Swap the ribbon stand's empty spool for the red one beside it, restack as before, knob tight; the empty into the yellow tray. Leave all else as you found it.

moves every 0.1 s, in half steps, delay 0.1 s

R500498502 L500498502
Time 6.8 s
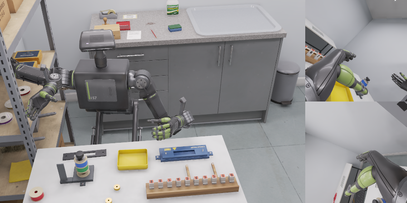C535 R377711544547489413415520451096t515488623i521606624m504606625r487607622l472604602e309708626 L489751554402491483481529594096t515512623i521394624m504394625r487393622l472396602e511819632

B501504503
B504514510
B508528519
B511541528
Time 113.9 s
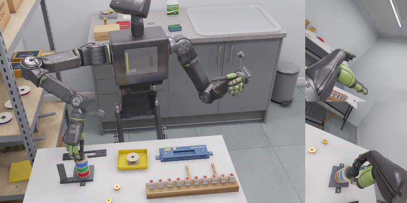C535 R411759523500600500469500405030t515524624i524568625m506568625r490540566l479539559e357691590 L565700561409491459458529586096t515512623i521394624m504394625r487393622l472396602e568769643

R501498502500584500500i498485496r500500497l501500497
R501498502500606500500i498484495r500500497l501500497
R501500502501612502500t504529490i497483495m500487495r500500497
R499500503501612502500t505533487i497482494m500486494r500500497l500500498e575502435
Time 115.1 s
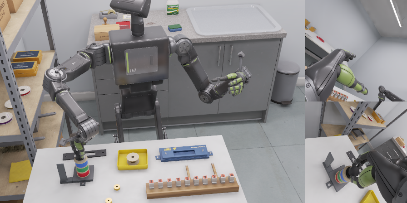C535 R412759523500600500450500586027t515526624i525568625m505567625r490541557l479541552e389691562 L565700561409491459458529586096t515512623i521394624m504394625r487393622l472396602e567768643

R498500504497612499500i496478492r500501499l500501499e477514509
R499500503498612501500
R499500503500612500500
R499500503499612498500
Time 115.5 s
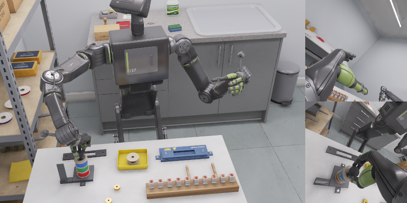C535 R412759523499600500520500598027t515526624i523568625m505567624r490542556l478542551e384694564 L565700561409491459458529586096t515512623i521394624m504394625r487393622l472396602e567768643

R499500503497612499500
R499500503498612501500
R499500503500612500500
R499500503497614499500
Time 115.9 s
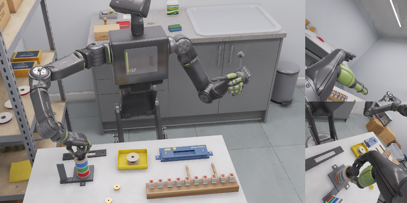C535 R412759523499600501591500542027t516526624i523568625m505567624r490542556l478542551e369696575 L565700561409491459458529586096t515512623i521394624m504394625r487393622l472396602e567768643

R498500504497614499500
R499500503497604499500
R499500503498590501500
R499500503498578501500t504537484r500501500
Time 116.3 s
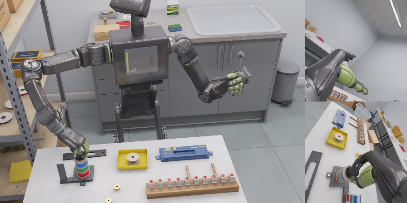C535 R412759523500600501594500465027t516526624i523568625m505567624r490542556l478542551e355695592 L565700561409491459458529586096t515512623i521394624m504394625r487393622l472396602e567768643

R499500503498554501500
R499500503497524499500
hold
R501500502500500500500
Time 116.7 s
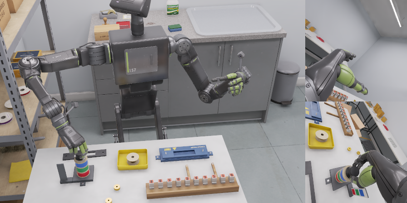C535 R412759523500600500578499437027t515526624i523568625m505567624r490543556l478542551e351695598 L565700561409491459458529586096t515512623i521394624m504394625r487393622l472396602e567768643

Rt503533487i498479493m500486494
R501500502501498502500t501516496i499490498m500493498
R499500503500496500500t500499500i500501500m500501500
R499500503500490500500t500498500i499503500m500503500
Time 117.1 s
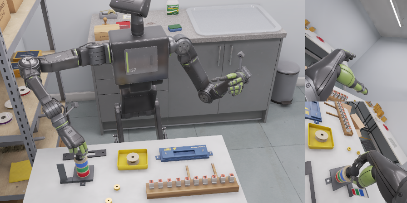C535 R412759523500600500578500437028t515525624i524568626m505567625r490543556l478542551e351695598 L565700561409491459458529586096t515512623i521394624m504394625r487393622l472396602e567768643

R499500503501482502500t500496500i499505500m500505500
R500500504501460502500t500490500i500510500m500511500r500498502l500499501
R501498502500434500500t500491500m501510501r500499504l501498505
R503496501499414498500t500496500i501503500m501504501l500498504
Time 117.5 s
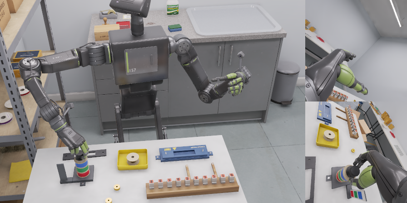C535 R411759523500600501590501456044t515518624i523577626m505576625r490541557l478541551e352696596 L565700561409491459458529586096t515512623i521394624m504394625r487393622l472396602e567768643

R503496501500402500500r500499506l501498504
R504498502500396500500l501498503
R504498502500396500500r500499505l501499503e568498423
R502496503500394500500r500500502
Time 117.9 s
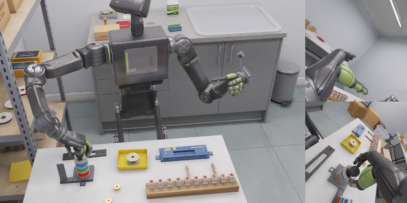C535 R412759523500600501597500526047t515516624i524578626m506577626r490540564l479538557e361697583 L565700561409491459458529586096t515512623i521394624m504394625r487393622l472396602e567768643

R501494502500394500500r500500502l500500501
R499498503500394500500l500500501
R499498503498394501500
R499498503499396503500l500501501
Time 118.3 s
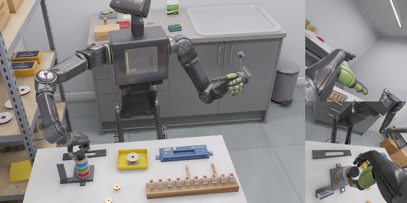C535 R412759523501600500551499586047t515516624i524578626m506577626r490540566l479538559e377697569 L565700561409491459458529586096t515512623i521394624m504394625r487393622l472396602e568768643

R499498503499394503500
R499498503499394503500e543478478
R499496503500394500500e532462487
R498496501500396500500e522458494
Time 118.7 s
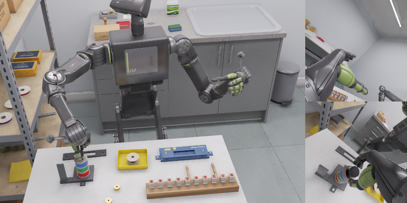C535 R412759523500600500475500597047t515516624i524578626m506577626r490540566l479539559e387695563 L565700561409491459458529586096t515512623i521394624m504394625r487393622l472396602e568768643

R498498501500396500500
R499498503500394500500
R499498503500396500500
R499498503500396500500e474474518
